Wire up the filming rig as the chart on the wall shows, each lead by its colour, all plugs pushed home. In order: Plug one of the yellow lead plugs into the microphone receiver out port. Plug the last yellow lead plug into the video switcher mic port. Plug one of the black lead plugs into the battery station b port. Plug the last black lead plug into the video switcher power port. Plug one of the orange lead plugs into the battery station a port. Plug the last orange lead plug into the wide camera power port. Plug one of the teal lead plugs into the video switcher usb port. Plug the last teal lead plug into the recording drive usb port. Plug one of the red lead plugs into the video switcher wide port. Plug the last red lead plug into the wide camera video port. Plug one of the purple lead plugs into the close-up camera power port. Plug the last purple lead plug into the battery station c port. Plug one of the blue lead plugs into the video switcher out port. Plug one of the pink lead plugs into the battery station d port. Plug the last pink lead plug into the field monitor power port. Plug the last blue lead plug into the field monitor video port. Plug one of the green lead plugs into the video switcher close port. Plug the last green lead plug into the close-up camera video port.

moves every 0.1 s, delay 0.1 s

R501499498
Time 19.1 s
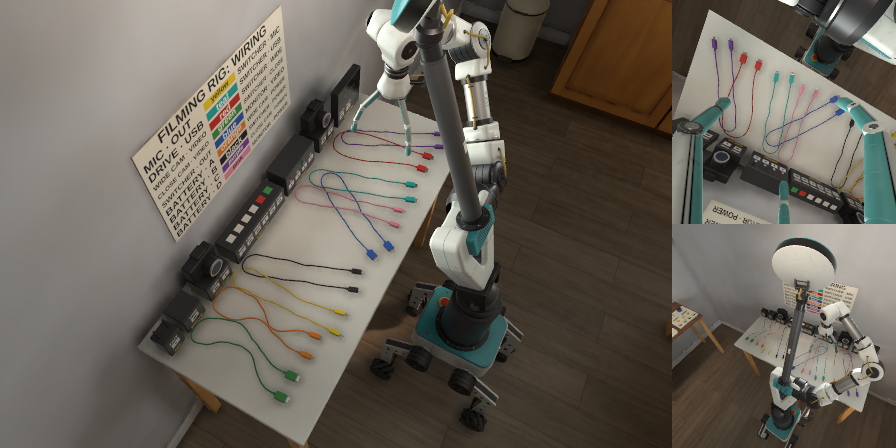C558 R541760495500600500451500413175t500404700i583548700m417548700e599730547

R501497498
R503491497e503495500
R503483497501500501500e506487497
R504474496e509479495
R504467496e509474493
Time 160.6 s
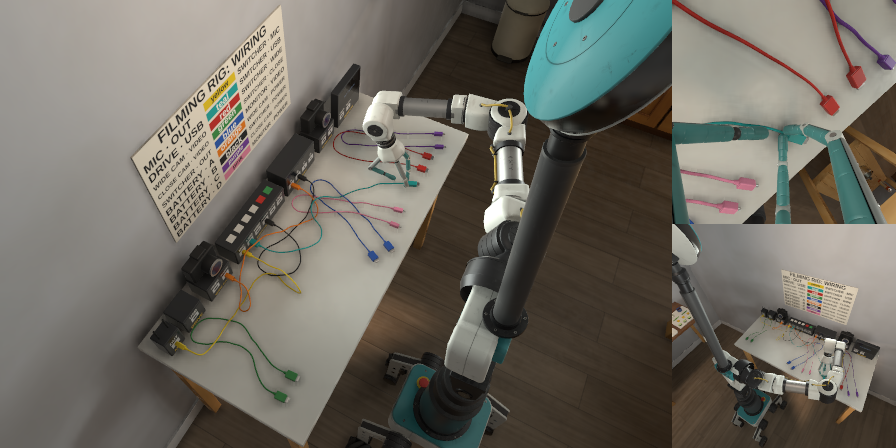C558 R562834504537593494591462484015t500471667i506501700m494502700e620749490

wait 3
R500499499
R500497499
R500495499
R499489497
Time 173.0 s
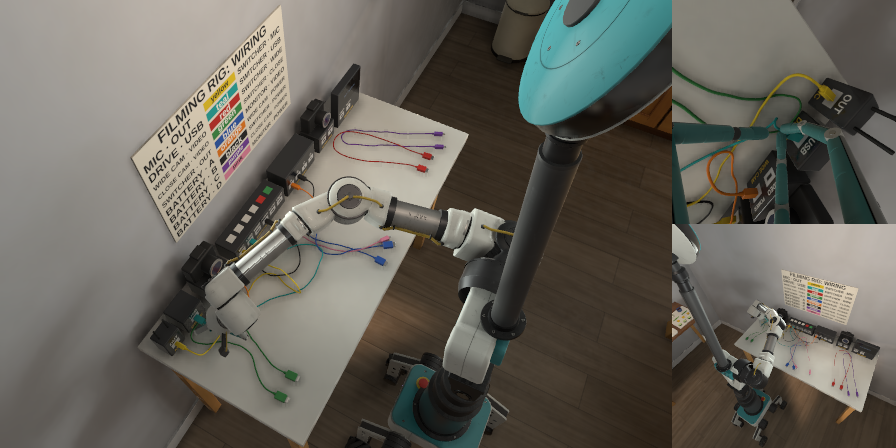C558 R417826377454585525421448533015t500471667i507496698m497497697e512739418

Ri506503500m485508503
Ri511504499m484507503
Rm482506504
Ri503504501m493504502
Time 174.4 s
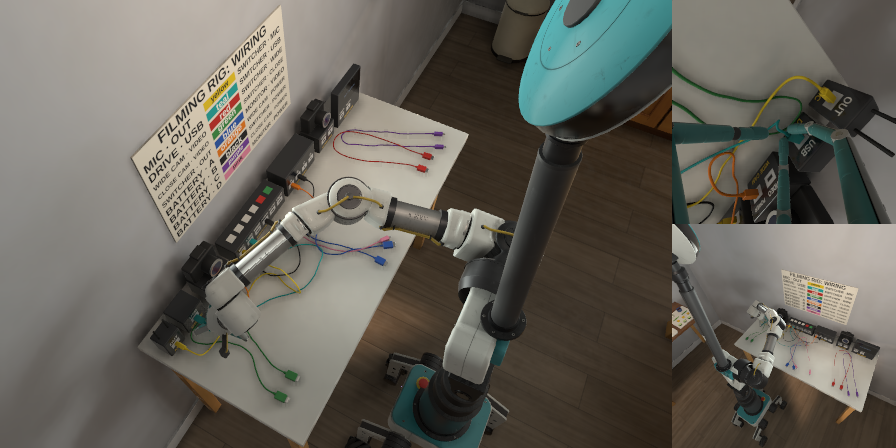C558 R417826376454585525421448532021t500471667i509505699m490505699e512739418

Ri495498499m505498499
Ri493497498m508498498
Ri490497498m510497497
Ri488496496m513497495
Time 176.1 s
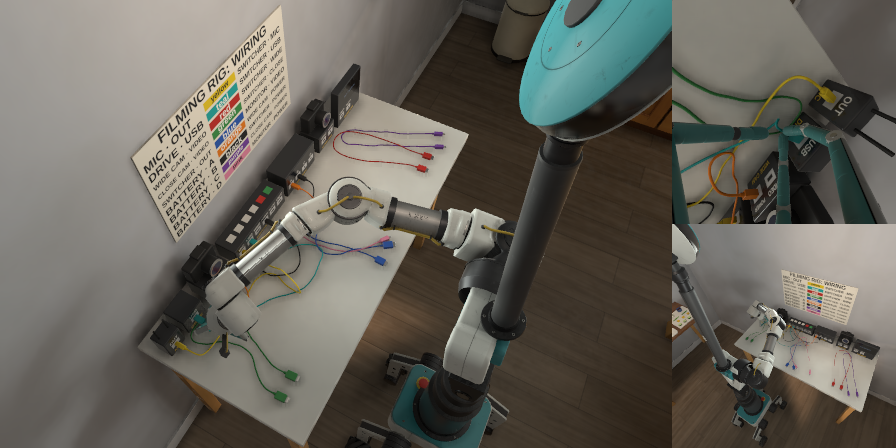C558 R417827377454585525421448532014t500471667i506502699m495502699e512739418

Ri507505501m492505501
Ri502502500m495505501
Rm501500501
Ri499499500m503498500
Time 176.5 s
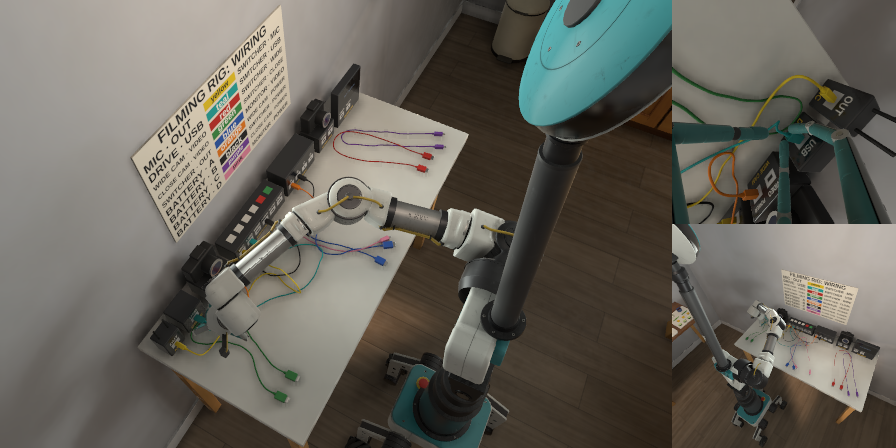C558 R417827377454585525421448532028t500471667i512507700m484510700e512739418

Rm504497500
Rm504497499
Rm505497499
Rm506496498
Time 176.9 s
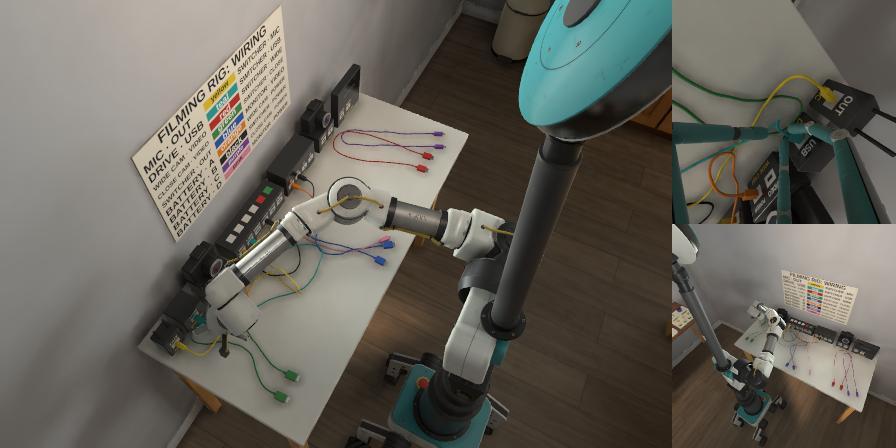C558 R417827377454585525421448532025t500471667i512506700m488507700e512739418

Rm505497498
Rm503500499
Rm498502501
Rm496502501
R501499499499500500500m496502501
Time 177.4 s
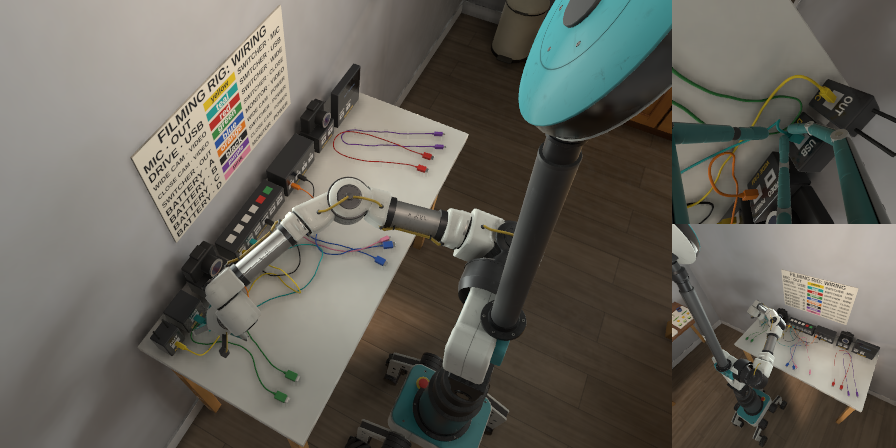C558 R417827377454585525421448532021t500471667i512506700m492505699e512739418

R500499499498501498500m495504502
R500499500496502496500m494505502
R499499500494503494500m497503501
R499499500493503493500m501499500
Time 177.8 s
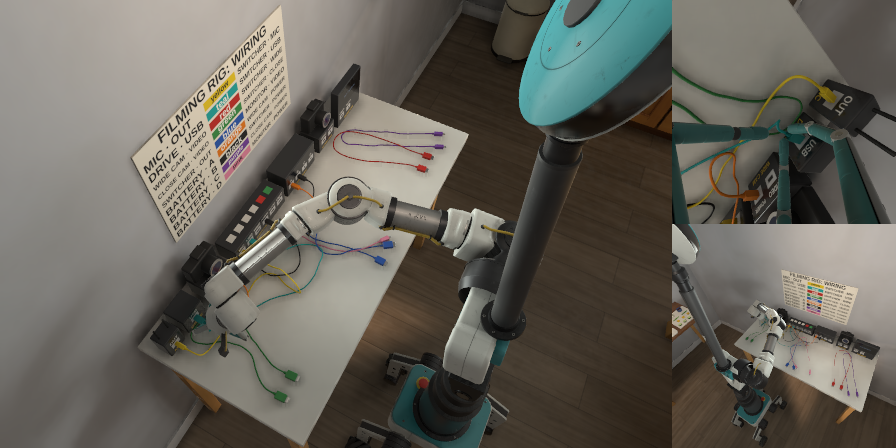C558 R417827377456587523420451535027t500471667i512506700m485509701e512740418

R498498500493502494500m503498499
R499498499495501496500m503498499
R500499499
Rm502498499
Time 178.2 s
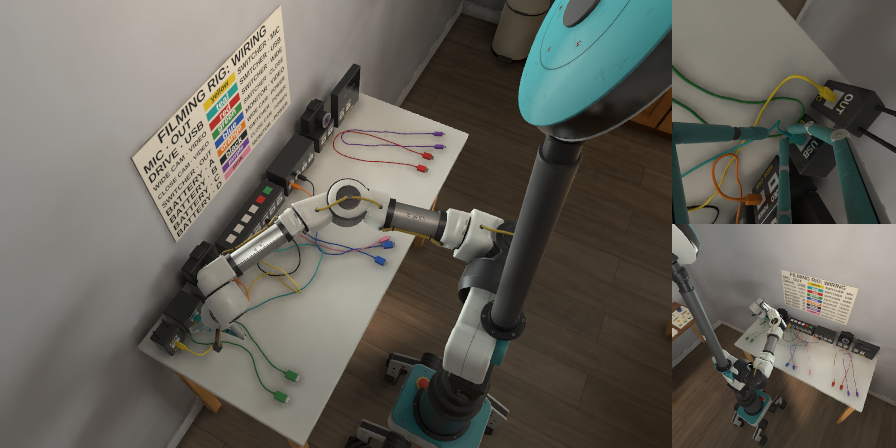C558 R417827377463591518418459540025t500471667i512506700m487507700e512742419

Rm503498499
hold
Rm501500500
Ri491495498m508496499
hold
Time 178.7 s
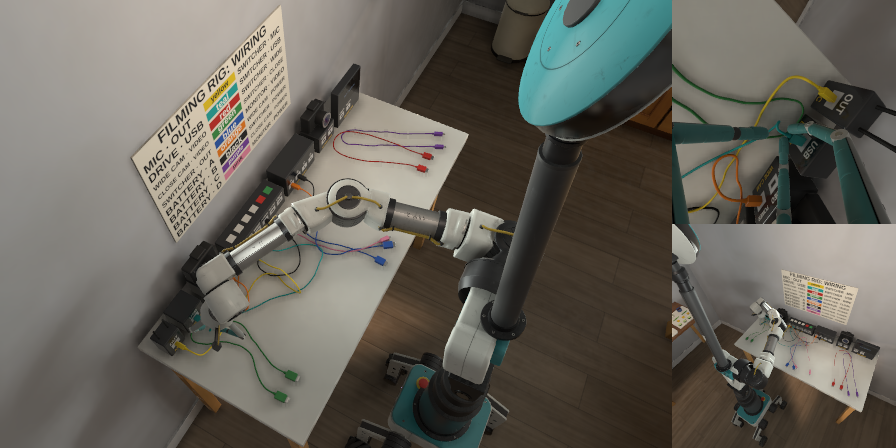C558 R417827376463591517418459540023t500471667i512506700m490505699e512742419

hold
Ri490496497m509496497
Ri486494494m513494495
Ri482493492m516493493
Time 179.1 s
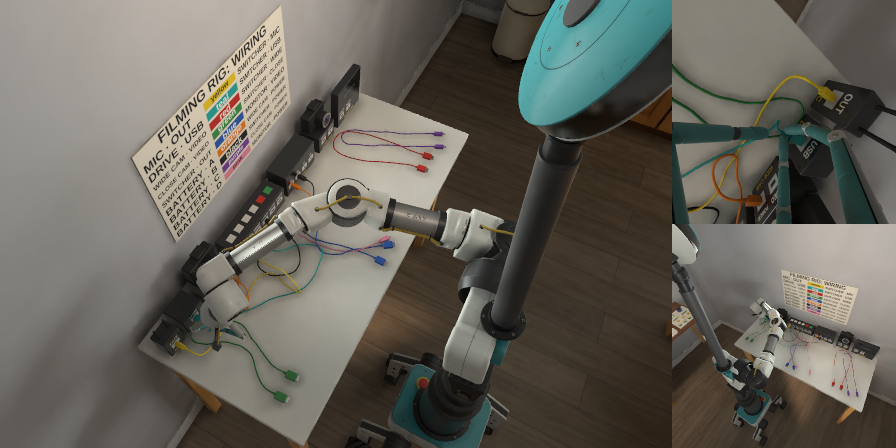C558 R417827377463591517418459540017t500471667i507503700m493503699e512742419

Ri480493491m519493491
Ri478494491m521493491
Ri478495491m522495491
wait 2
R502498498
R501497498
R499497499
R497497500
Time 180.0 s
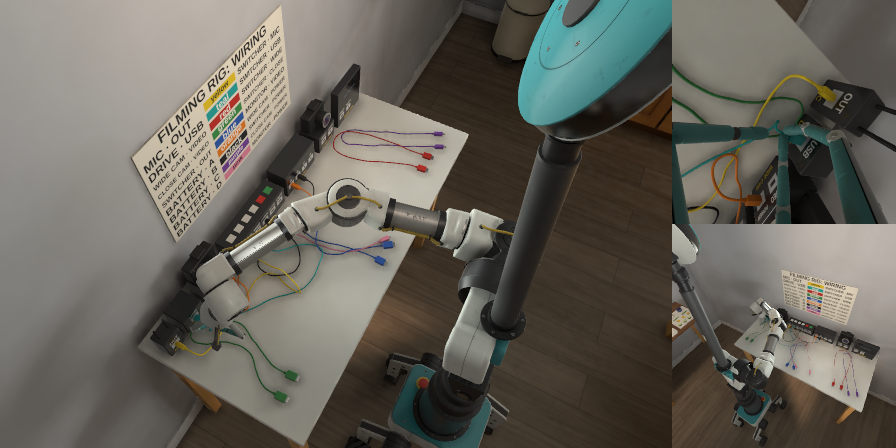C558 R417827377463591517418459540016t500471667i507502699m494502699e512742419

R496497501
R495497502
R494497503
R493498504
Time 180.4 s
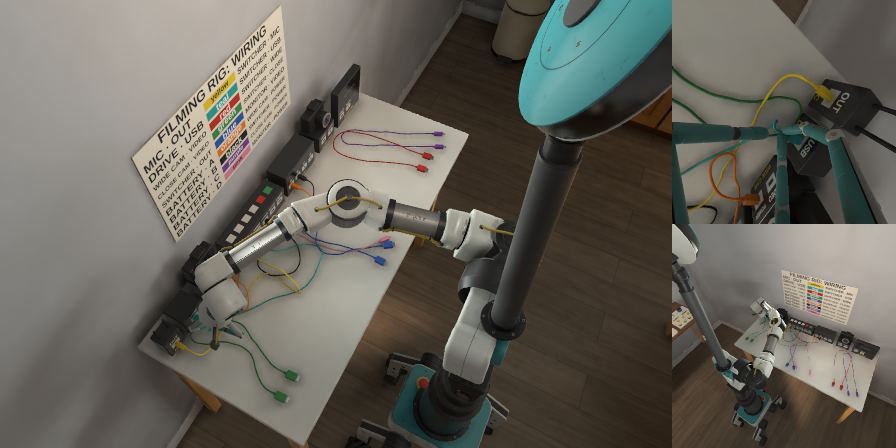C558 R416826377463591517418459540015t500471667i507499698m494499698e512743418

R492498504
R492498505i495507500m505507500
R491498505i492513500m508514500
R491498505m508514501
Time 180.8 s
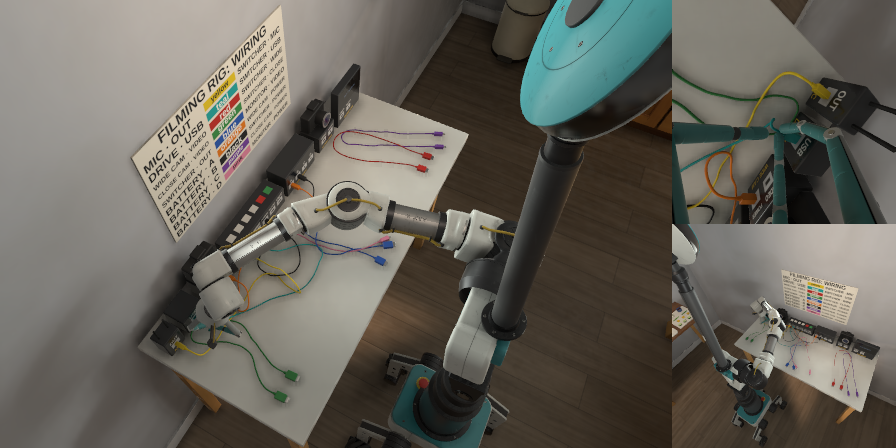C558 R414826377463591517418460540018t500471667i507495698m493494697e512743417

R491498506i491513500m508514501
R492498506501501501500
R498499503m508514502
R504501500
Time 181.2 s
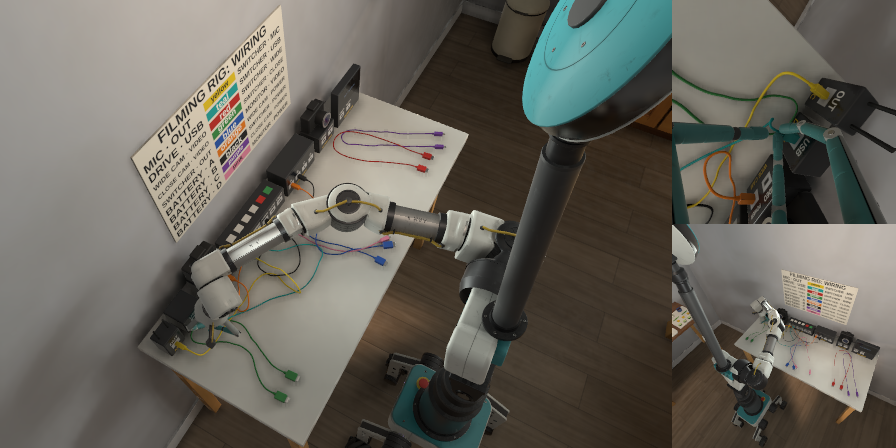C558 R414826377464592517417460540019t500471667i506495697m492493697e511744416

R508502498
R510502497
R508502497i495502499m506504498
R506501497i492499497m509502495
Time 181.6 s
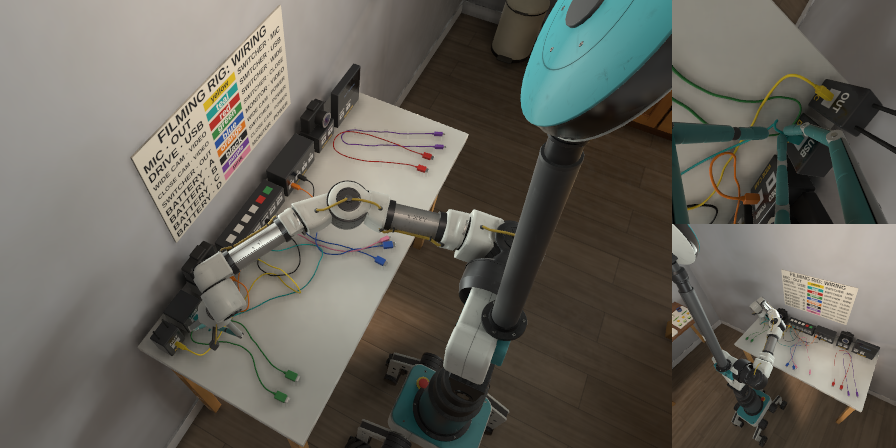C558 R416826377464591518418460540016t500471667i507503699m493502700e512743418

R504500497i488494494m511501495
Ri485492493m514498494
Ri482489491m517495492
Ri482488491m520492491
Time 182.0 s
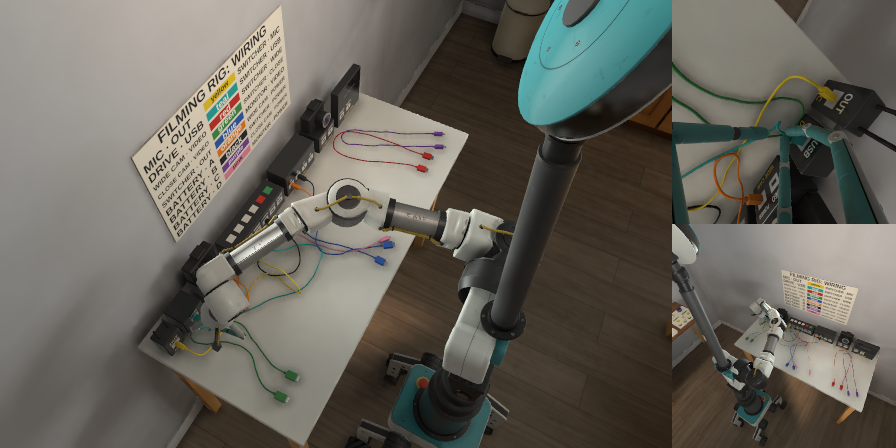C558 R417827377463591518418459540017t500471667i507504699m494504698e512742419

hold
hold
Ri507505500m493505500
Ri510508500m490507500
Ri510508500m490507500
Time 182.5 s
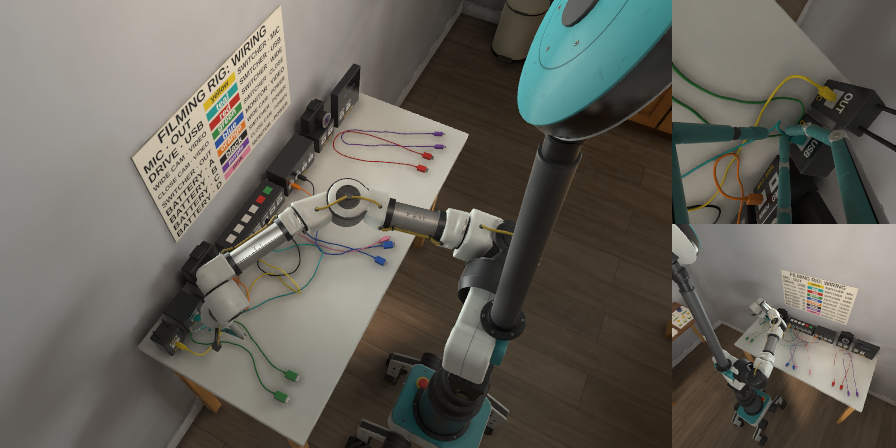C558 R417827376463591518418459540020t500471667i509505698m492506698e512742419

R501499499i503502501m496502501
Ri497497501m502498501
Ri495496500m504497501
hold
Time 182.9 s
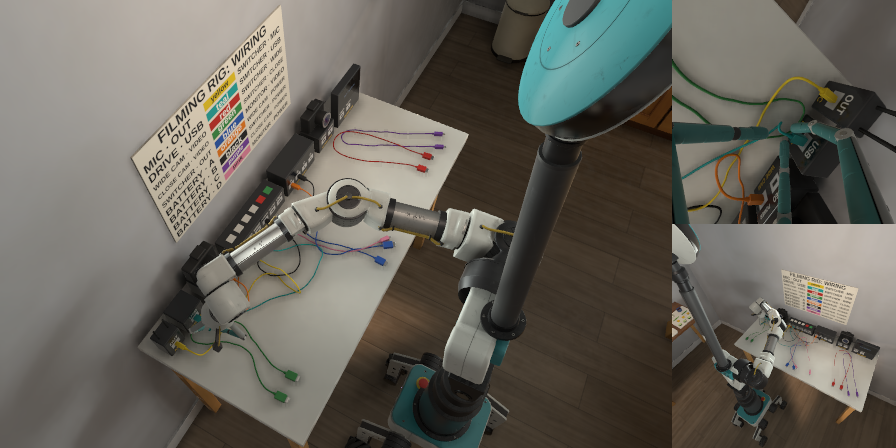C558 R418827376463591518418459540027t500471667i513508699m487508699e512742419

Ri498499500
Rm501499500
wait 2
R501497499
R502495498
R505489497
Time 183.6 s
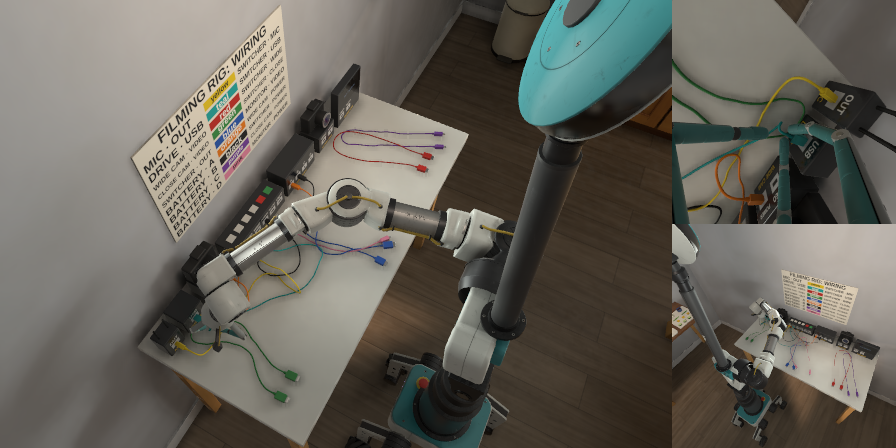C558 R418826376463591518418459540024t500471667i511507699m489507699e512742419

R509483496
R515478498500503500500
R523476503500507500500
R532478513500514499500e509477515
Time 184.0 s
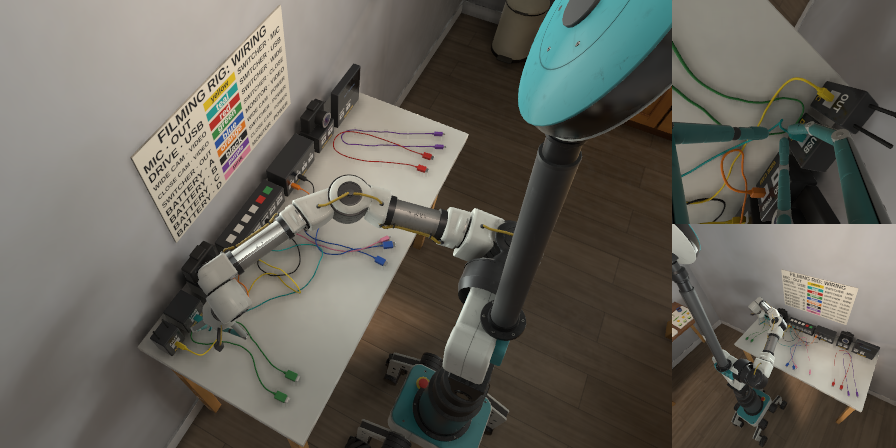C558 R420823375463591518418459541024t500471667i511507699m489507699e513739420

R540482522500520499500
R547488534500526499500
R551494541500530499500
R554497547500533499500
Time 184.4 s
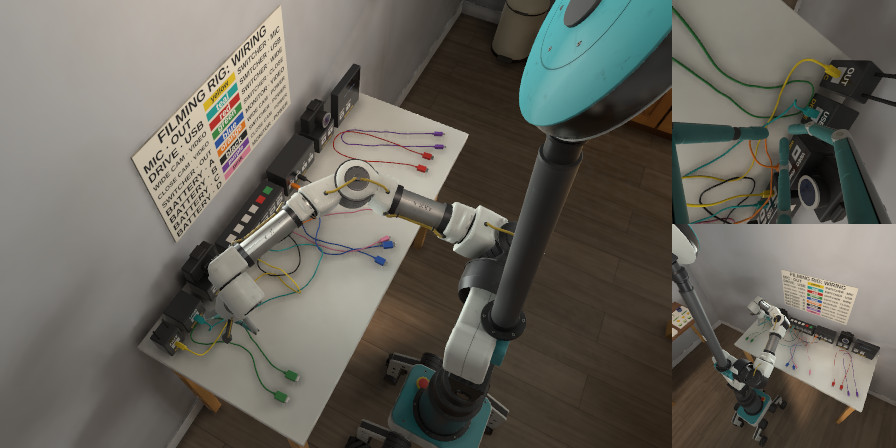C558 R431817382467591524427459555024t500471667i511507699m489507699e516731426

R555499549500535499500
R555499550500535499500
R554499550500535499500
R554500550500535499500
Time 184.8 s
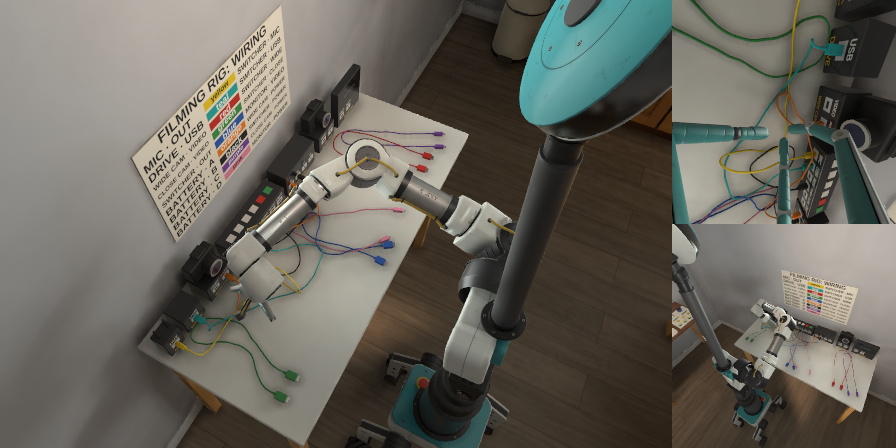C558 R451816400480592535456460580024t500471667i511507699m489507699e525726441

R554500551500536499500e525494535
R554501551500536499500
R553500552500535499500
R554501552500535499500
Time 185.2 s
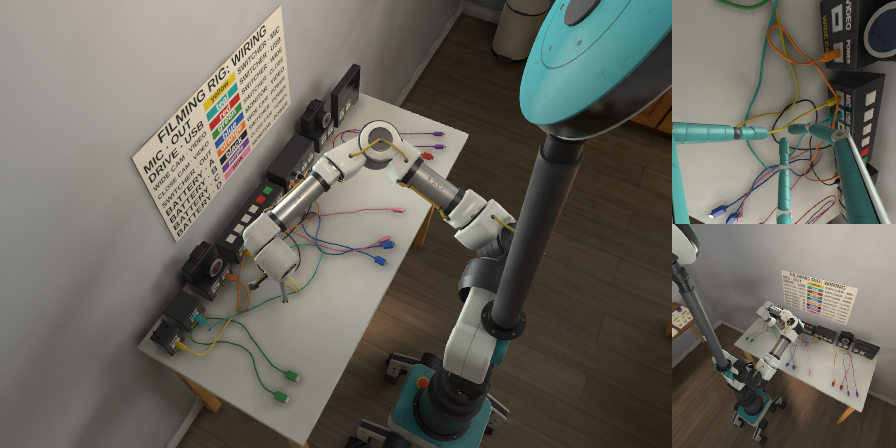C558 R469817417495592539490461591024t500471667i511507699m489507699e533724453

R553500553500535499500
R554500553500535499500
R554500554500535499500e543503539
R554501554500535499500e547503538
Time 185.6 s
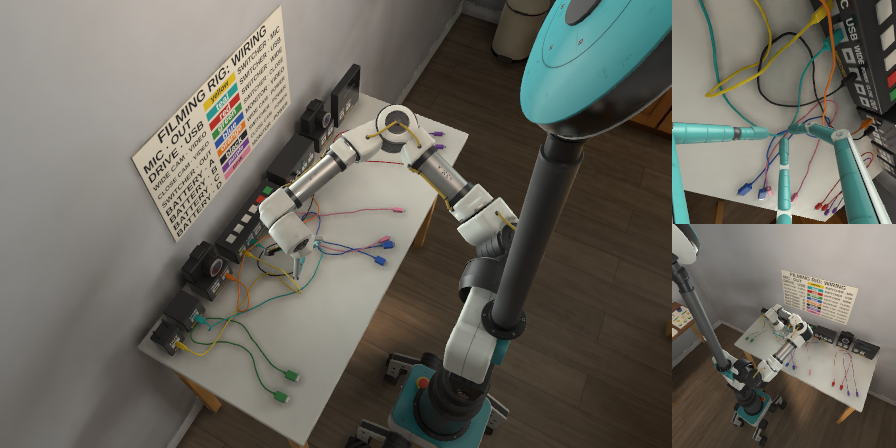C558 R487817435510592538525461589024t500471667i511507699m489507699e546725466

R555501554500535499500
R555500554500535500500
R555500555500535500500
R555500556500535500500
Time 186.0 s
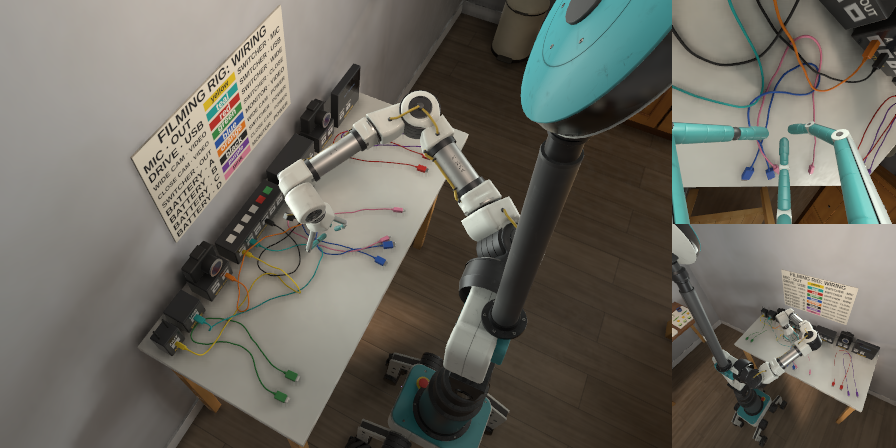C558 R506818452523592530557462573024t500471667i511507699m489507699e563726478

R555500556500535499500e563512528
R556501556500535499500e564513524
R556501556500535499500e566512520
R557502556500535500500
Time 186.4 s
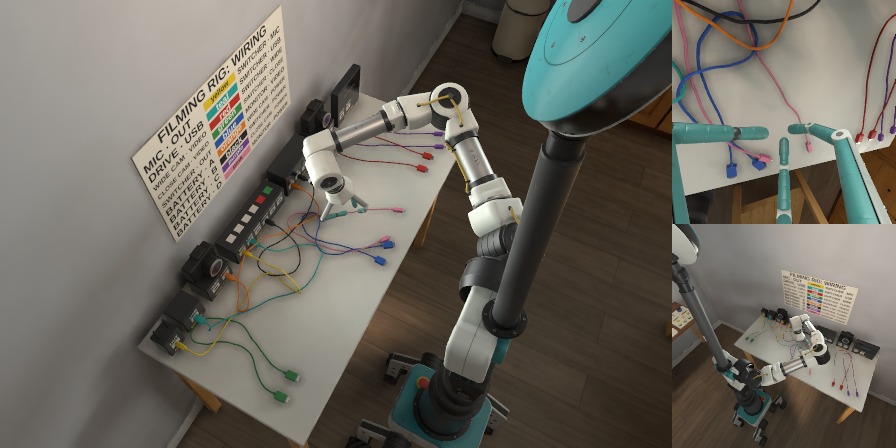C558 R521818468532593520578462550024t500471667i511507699m489507699e579729485

R557502556501534500500
R558504556501534500500
R558505556501534500500
R559507557500535499500
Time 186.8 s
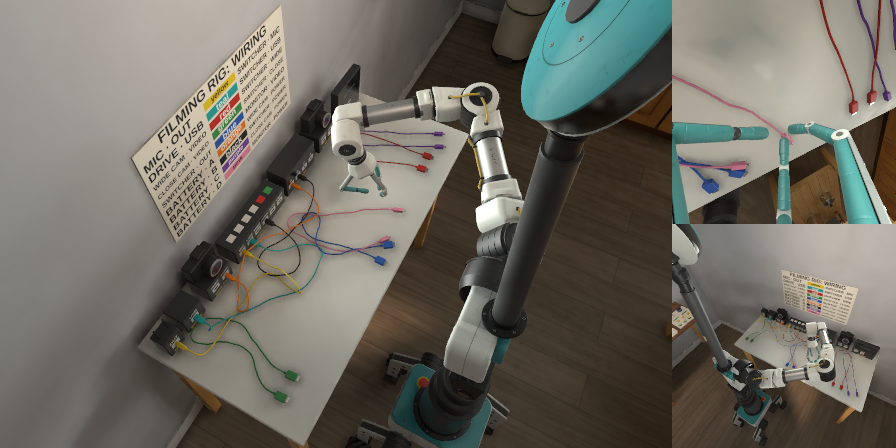C558 R542819488537593505592463513024t500471667i511507699m489507699e605737490

R558508556500534500500e551521500
R554507551500531499500e544518498
R548507545501527500500e535515497
R538505534501521499500e525512497
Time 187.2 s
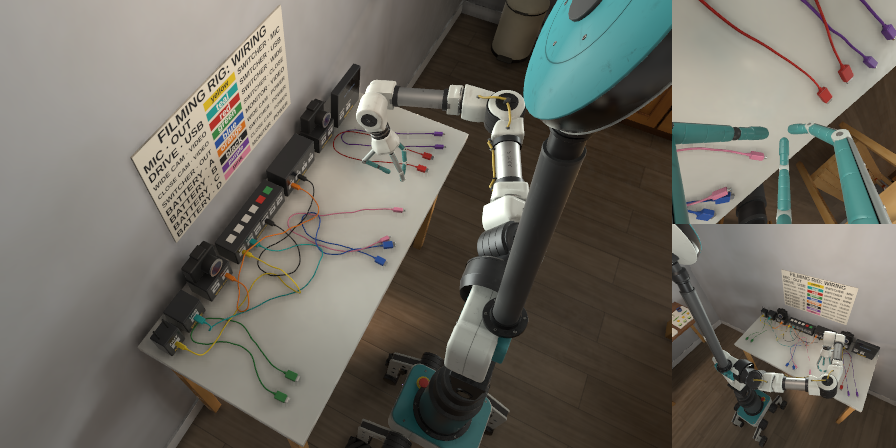C558 R560822505536593490590462479024t500471667i511507699m489507699e621743490

R527503524501515500500e516509499
R516501513501509500500
hold
hold
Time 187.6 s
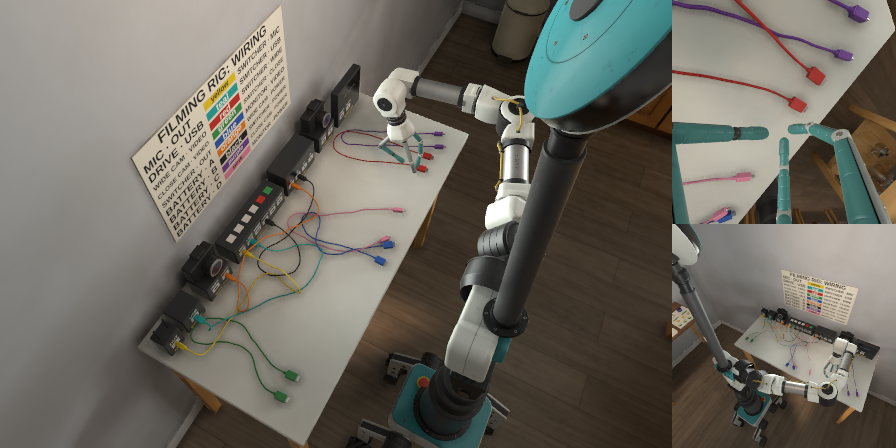C558 R568824512534593484585463464024t500471667i511507699m489507699e626745489

hold
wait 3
R500497498
hold
hold
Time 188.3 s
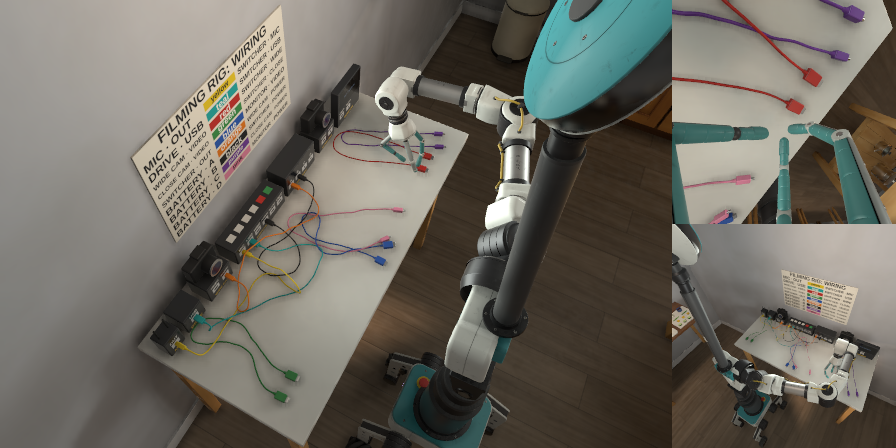C558 R569824513534593485585463463024t500471667i511507699m489507699e626745489

hold
hold
R502503505
R503509513
R504516523500500499500
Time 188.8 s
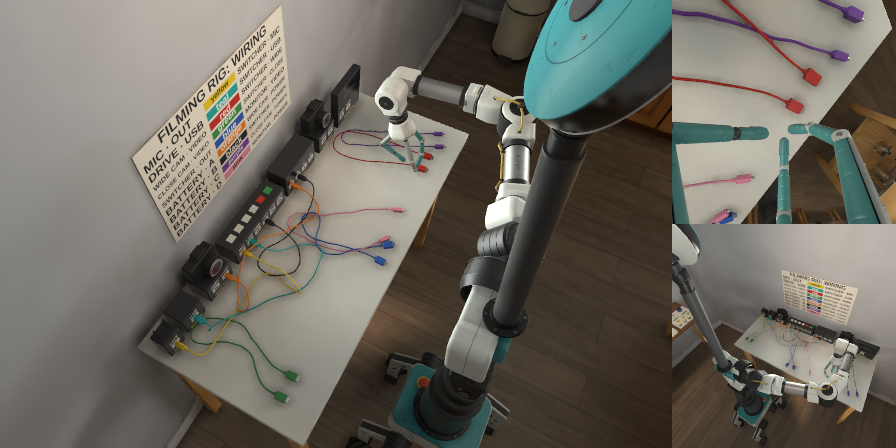C558 R569824513534593485585463463024t500471667i511507699m489507699e626745489

R505521528
R505522523
R504520514
R504515506
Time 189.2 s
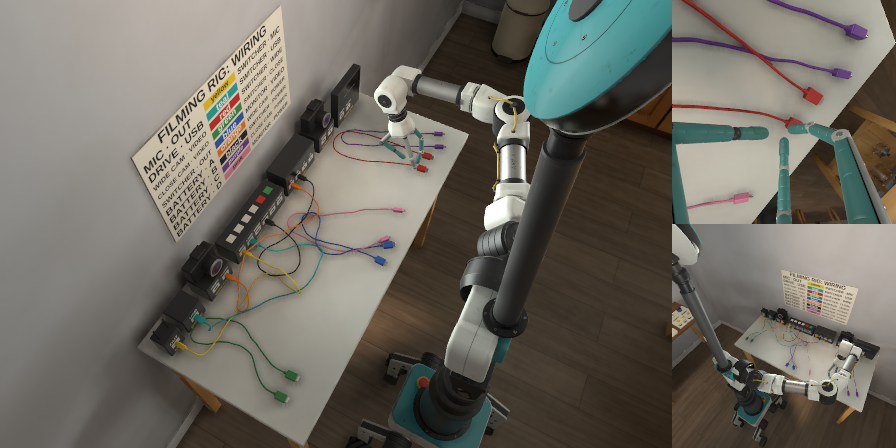C558 R570831521535592484585462463024t500471667i511507699m489507699e622746490

R503509500
R503505498
hold
hold
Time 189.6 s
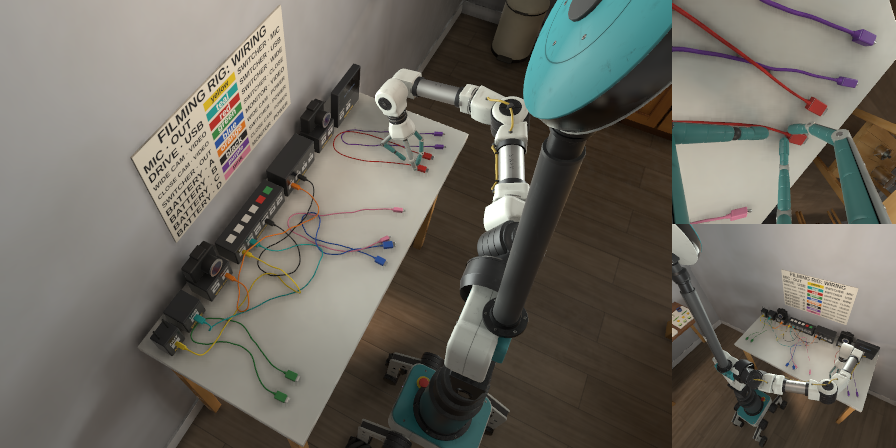C558 R571834522535592485585462463024t500471667i511507699m489507699e622747490

R502499498
hold
hold
hold
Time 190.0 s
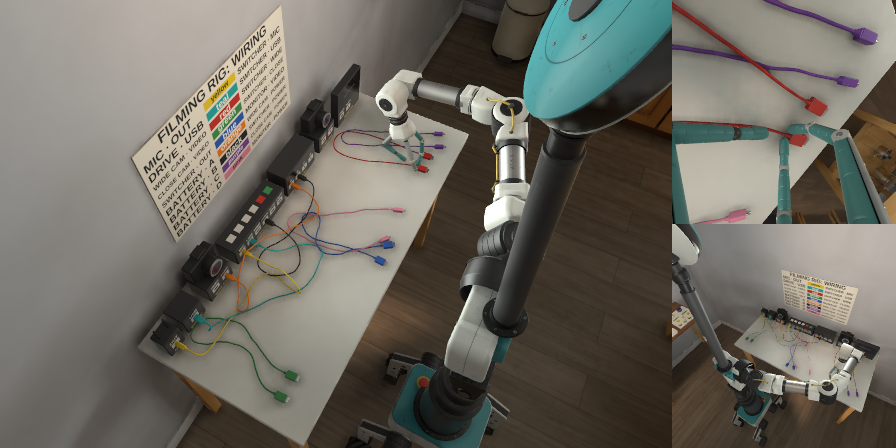C558 R571835522535592485585462463024t500471667i511507699m489507699e622747490

hold
Ri492495499m508495499
hold
Ri494496499
Ri490495497m508496498
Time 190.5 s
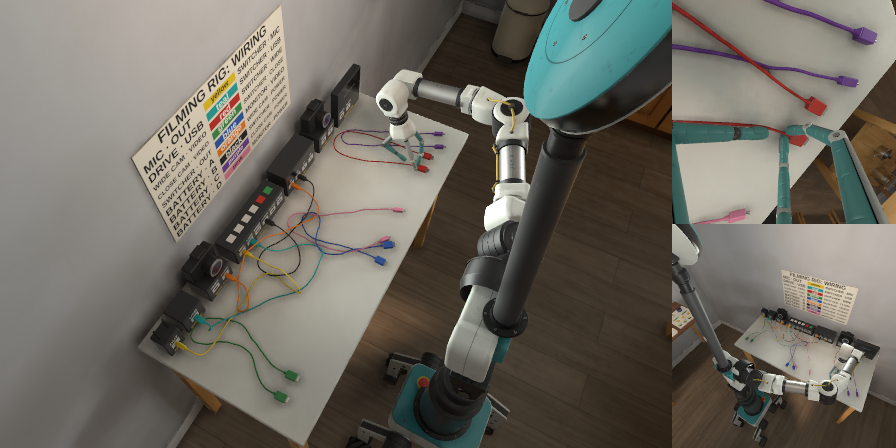C558 R571835522535592485585462463018t500471667i508504700m493504699e622747490

R500499499i486493495m512495496
Ri483492493m516493494
Ri481492491m519493492
Ri479493491m521495491
